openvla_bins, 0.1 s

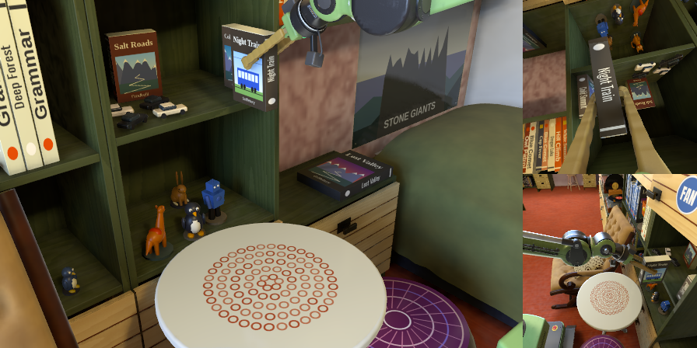R -6 -235 1033, -52 23 82, -76 31 -57, 33. Camera 1300, -1 -89 -45

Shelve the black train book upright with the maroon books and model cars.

120 124 137 128 128 128 1
